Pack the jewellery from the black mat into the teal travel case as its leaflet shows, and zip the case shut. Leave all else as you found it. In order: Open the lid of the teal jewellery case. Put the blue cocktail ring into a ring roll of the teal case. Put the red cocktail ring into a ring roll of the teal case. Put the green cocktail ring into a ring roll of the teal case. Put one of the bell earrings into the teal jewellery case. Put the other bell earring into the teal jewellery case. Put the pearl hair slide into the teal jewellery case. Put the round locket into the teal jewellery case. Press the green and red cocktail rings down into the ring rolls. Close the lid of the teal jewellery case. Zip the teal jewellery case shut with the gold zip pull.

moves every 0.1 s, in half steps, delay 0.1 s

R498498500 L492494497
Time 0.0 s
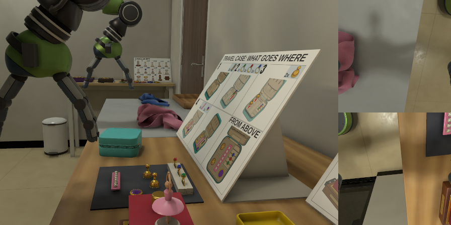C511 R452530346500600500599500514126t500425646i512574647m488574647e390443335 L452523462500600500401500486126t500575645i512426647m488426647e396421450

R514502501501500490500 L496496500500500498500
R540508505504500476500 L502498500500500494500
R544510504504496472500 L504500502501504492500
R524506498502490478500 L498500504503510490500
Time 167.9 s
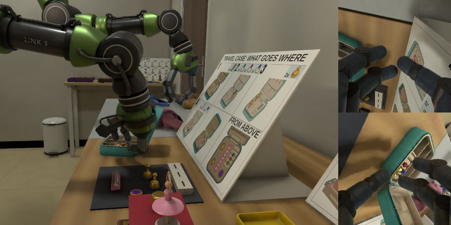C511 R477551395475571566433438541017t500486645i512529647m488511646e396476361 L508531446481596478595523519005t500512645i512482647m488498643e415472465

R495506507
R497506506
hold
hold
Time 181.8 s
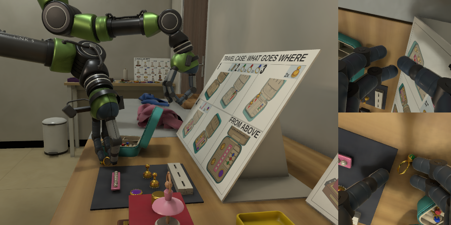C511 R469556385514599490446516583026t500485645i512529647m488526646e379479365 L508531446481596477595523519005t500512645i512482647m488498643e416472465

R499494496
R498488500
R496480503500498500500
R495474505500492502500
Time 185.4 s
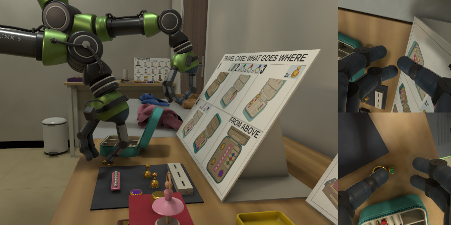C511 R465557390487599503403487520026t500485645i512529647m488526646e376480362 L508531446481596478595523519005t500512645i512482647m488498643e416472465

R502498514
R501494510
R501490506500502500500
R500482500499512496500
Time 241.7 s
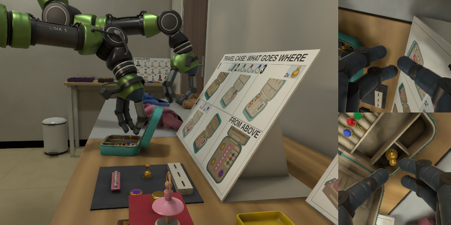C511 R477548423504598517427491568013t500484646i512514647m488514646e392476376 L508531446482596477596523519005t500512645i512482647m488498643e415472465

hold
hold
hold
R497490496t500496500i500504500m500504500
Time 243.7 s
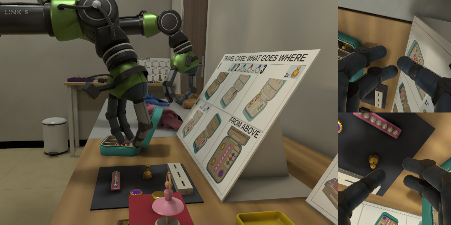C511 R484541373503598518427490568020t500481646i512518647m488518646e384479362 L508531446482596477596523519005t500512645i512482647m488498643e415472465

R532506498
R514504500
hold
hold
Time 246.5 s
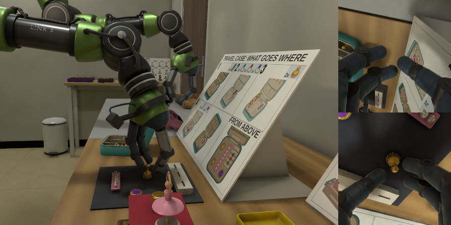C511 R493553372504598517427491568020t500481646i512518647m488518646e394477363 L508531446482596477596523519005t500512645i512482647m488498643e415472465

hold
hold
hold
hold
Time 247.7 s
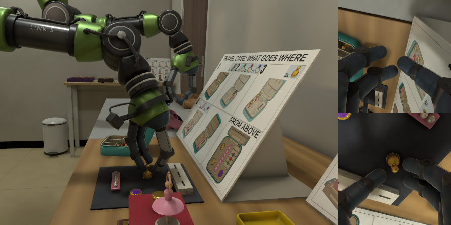C511 R493553372504598517427491568020t500481646i512518647m488518646e394477363 L508531446482596477596523519005t500512645i512482647m488498643e415472465

hold
hold
hold
hold
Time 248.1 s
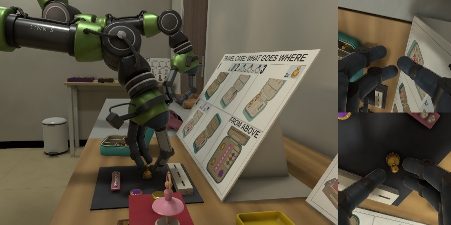C511 R493553372504598517427491568020t500481646i512518647m488518646e394477363 L508531446482596477596523519005t500512645i512482647m488498643e415472465

hold
hold
hold
hold
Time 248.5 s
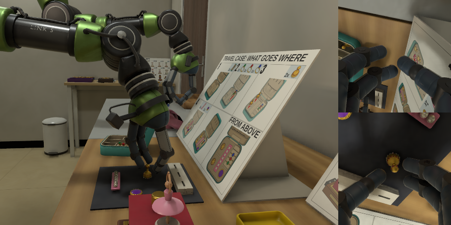C511 R493553372504598517427491568020t500481646i512518647m488518646e394477363 L508531446482596477596523519005t500512645i512482647m488498643e415472465

hold
hold
hold
hold
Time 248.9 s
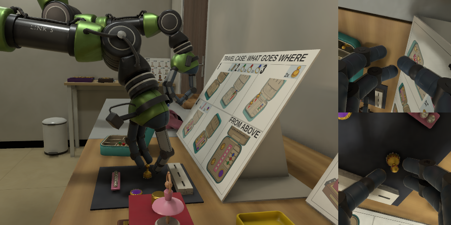C511 R493553372504598517427491568020t500481646i512518647m488518646e394477363 L508531446482596477596523519005t500512645i512482647m488498643e415472465

hold
hold
hold
hold
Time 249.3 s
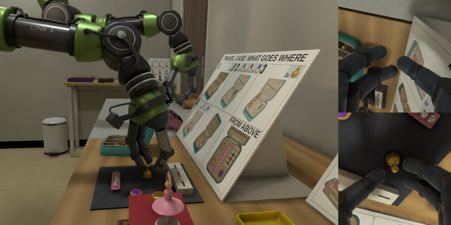C511 R493553372504598517427491568020t500481646i512518647m488518646e394477363 L508531446482596477596523519005t500512645i512482647m488498643e415472465

hold
hold
hold
Rt500505500i500497500
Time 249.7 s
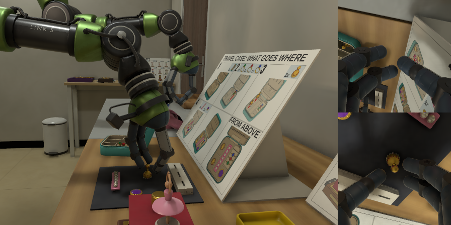C511 R493553372504598517427491568020t500481646i512518647m488518646e394477363 L508531446482596477596523519005t500512645i512482647m488498643e415472465

Rt500503501
Rt500503501i500497500
Rt500504500i500496500
Rt500505499i500496500
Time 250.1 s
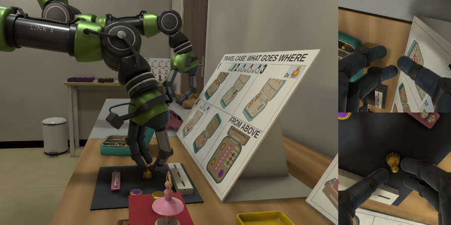C511 R493553372504598517427491568015t500484647i512515647m488518646e394477363 L508531446482596477596523519005t500512645i512482647m488498643e415472465

Rt500506499i500496499
Ri500495499
Ri500495499
Rt500502500
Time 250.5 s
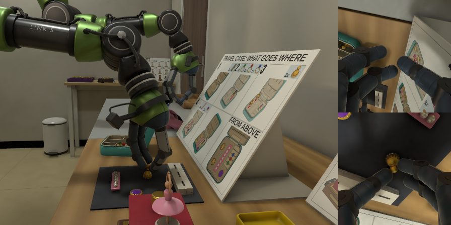C511 R493553372504598517427491568008t500490646i512512647m488518646e394477363 L508531446482596477596523519005t500512645i512482647m488498643e415472465

Rt500503499i500495499
Rt500504499i500495498
Rt500505498i500494498
Rt500506498i500493497
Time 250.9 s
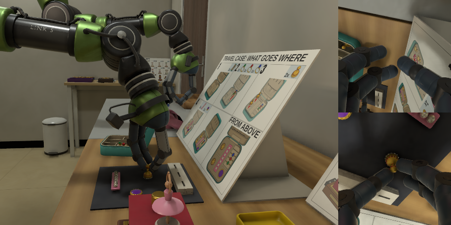C511 R493553372504598517427491568007t500490646i512510647m488518646e394477363 L508531446482596477596523519005t500512645i512482647m488498643e415472465

hold
hold
hold
R498496500
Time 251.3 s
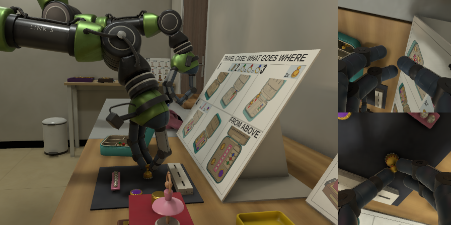C511 R493553372504598517427491568005t500491646i512510647m488518646e394477363 L508531446482596477596523519005t500512645i512482647m488498643e415472465

R498490500
R498476500
R496460503
R490444515
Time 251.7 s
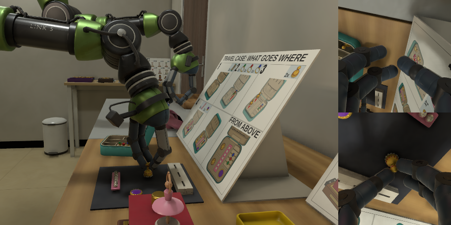C511 R493551372504598517427491568005t500491646i512510647m488518646e393477363 L508531446482596477596523519005t500512645i512482647m488498643e415472465

R480438531
R467448559
R454464581
R445482600
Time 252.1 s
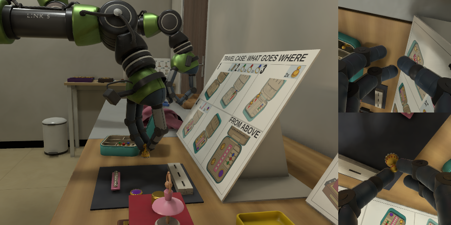C511 R489541379504598517427491568005t500491646i512510647m488518646e389478364 L508531446482596477596523519005t500512645i512482647m488498643e415472465

R440492611
R437498615
R437498617
R437498615
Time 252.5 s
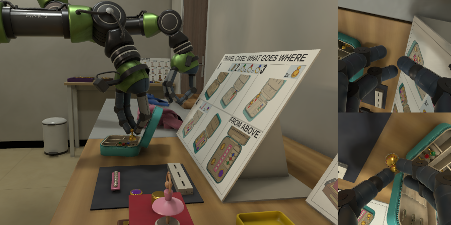C511 R481540395504599517427491568005t500491646i512510647m488518646e385478366 L508531446482596477596523519005t500512645i512482647m488498643e415472465

R438500613
R445504600
R454508583
R467508557
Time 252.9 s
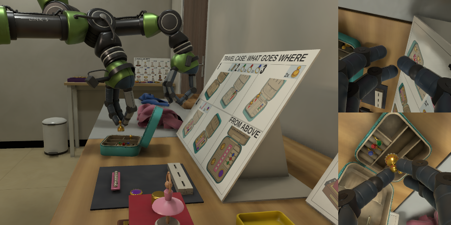C511 R470540417504599517427492568005t500491646i512510647m488518646e384478370 L508531446482596477596523519005t500512645i512482647m488498643e415472465

R480510533
R490506513
hold
hold
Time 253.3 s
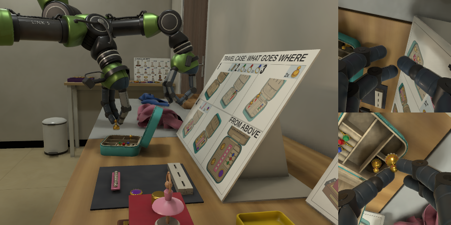C511 R467542423504598517427491568005t500491646i512510647m488518646e384478371 L508531446482596477596523519005t500512645i512482647m488498643e415472465

hold
hold
hold
hold
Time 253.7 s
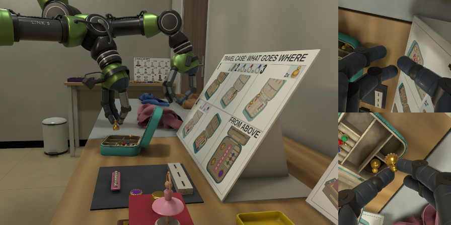C511 R466542423504598517427491568005t500491646i512510647m488518646e384478371 L508531446482596477596523519005t500512645i512482647m488498643e415472465

hold
hold
hold
hold
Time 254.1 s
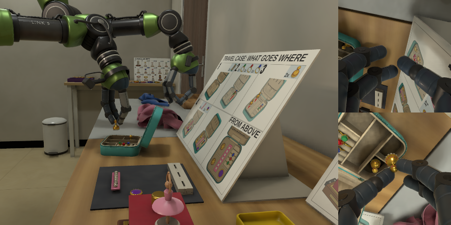C511 R466542423504598517427491568005t500491646i512510647m488518646e384478371 L508531446482596477596523519005t500512645i512482647m488498643e415472465

hold
hold
hold
hold
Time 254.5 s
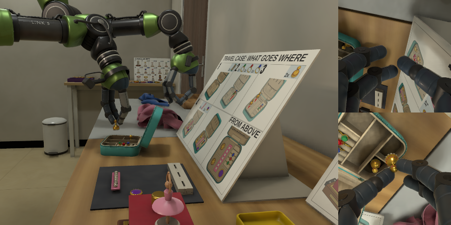C511 R466542423504598517427491568005t500491646i512510647m488518646e384478371 L508531446482596477596523519005t500512645i512482647m488498643e415472465

hold
hold
R498506498
R496516499500498500500
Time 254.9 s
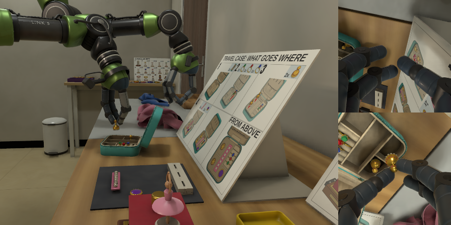C511 R466542423504598517427491568005t500491646i512510647m488518646e384478371 L508531446482596477596523519005t500512645i512482647m488498643e415472465

R496530499
R498538498
R498538500
R498532500
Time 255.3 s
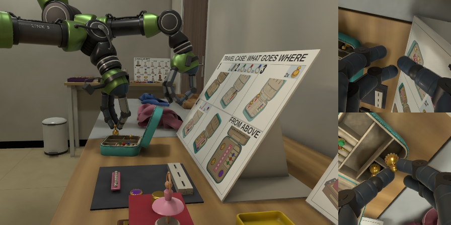C511 R466547423503598517427491568005t500491646i512510647m488518646e385478371 L508531446482596477596523519005t500512645i512482647m488498643e415472465

R498522500
R498512498
hold
hold
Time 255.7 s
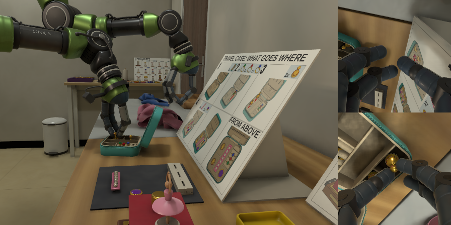C511 R466551423503598517427491567005t500491646i512510647m488518646e385478372 L508531446482596477596523519005t500512645i512482647m488498643e415472465

hold
R500500500
hold
hold
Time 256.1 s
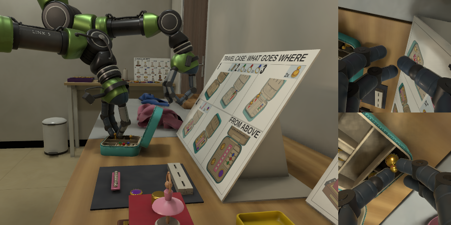C511 R466551423503598517427491568005t500491646i512510647m488518646e385478372 L508531446482596477596523519005t500512645i512482647m488498643e415472465

hold
hold
Rt500499500i500496499
Rt500499500i500498499
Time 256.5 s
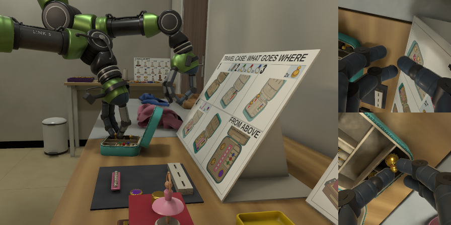C511 R466552423504598517427491568005t500491646i512510647m488518646e385478372 L508531446482596477596523519005t500512645i512482647m488498643e415472465

Ri500501500
Rt500499500i500502500m500502500
Rt500498500i500503500m500504500
Rm500502500
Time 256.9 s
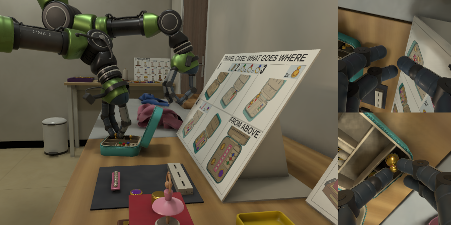C511 R466552423504598517427491568009t500489646i512512647m488518646e385478372 L508531446482596477596523519005t500512645i512482647m488498643e415472465

Rt500498500i500503500m500498500
Rt500496500i500502500m500495500
Rm500494500
R498496498m500496500
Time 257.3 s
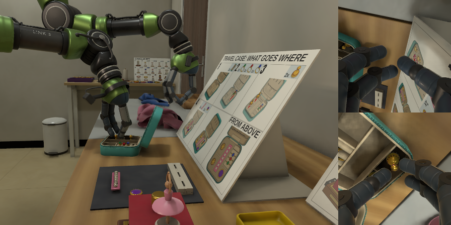C511 R466552423504598517427491568012t500487646i512514647m488518646e385478372 L508531446482596477596523519005t500512645i512482647m488498643e415472465

R498494498
R498486498
R498476500
R498462500
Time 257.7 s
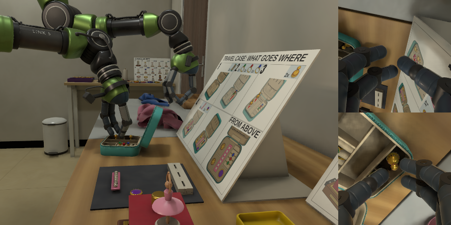C511 R466550423504598517427491568013t500484646i512515647m488514646e385478372 L508531446482596477596523519005t500512645i512482647m488498643e415472465

R496450501
R496448499
R498454498
R498468498
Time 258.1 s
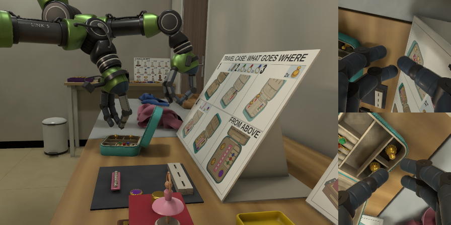C511 R466542423504598517427491568013t500484646i512515647m488514646e384478371 L508531446482596477596523519005t500512645i512482647m488498643e415472465

hold
hold
hold
hold
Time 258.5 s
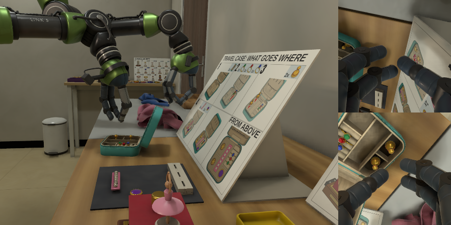C511 R466539423503598517427491568013t500484646i512515647m488514646e384478371 L508531446482596477596523519005t500512645i512482647m488498643e415472465

hold
hold
hold
hold
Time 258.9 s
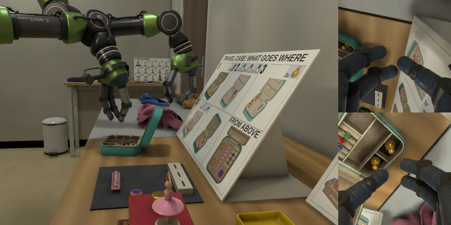C511 R466539423503598517427491568013t500484646i512515647m488514646e384478371 L508531446482596477596523519005t500512645i512482647m488498643e415472465

hold
hold
hold
hold
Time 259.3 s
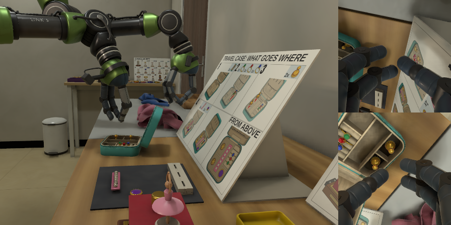C511 R466539423504598517427491568013t500484646i512515647m488514646e384478371 L508531446482596477596523519005t500512645i512482647m488498643e415472465

hold
hold
Rm500501500
Rt500492503i500508503m500509503
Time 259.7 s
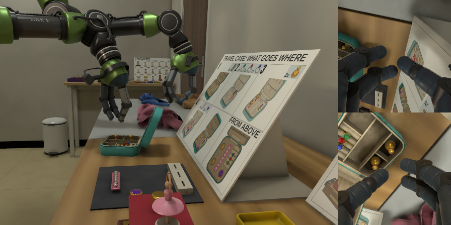C511 R466539423504598517427491568013t500484646i512515647m488514646e384478371 L508531446482596477596523519005t500512645i512482647m488498643e415472465

Rt500473505i500527505m500527505
Rt500453503i500545503m500542504
Rt500451497i500545499m500550498
Rt500466495i500535495m500537495
